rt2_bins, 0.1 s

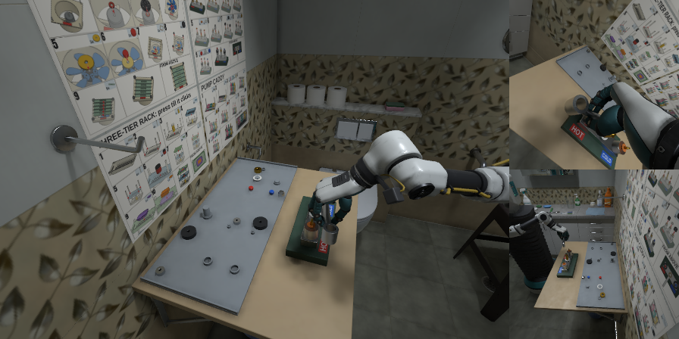R 432 -393 180, 0 -6 -100, 100 -8 0, 13, tips 16 33 124, 24 61 125, 6 61 125, -10 43 56, -22 42 51. Base. Camera 558 81 638, 9 -83 -55, -100 -8 -3

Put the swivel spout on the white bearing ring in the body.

0 125 116 131 128 129 94 255 128 128 128 128 128 128 128 128 128 128 128 128 128 128 128 128 128 128
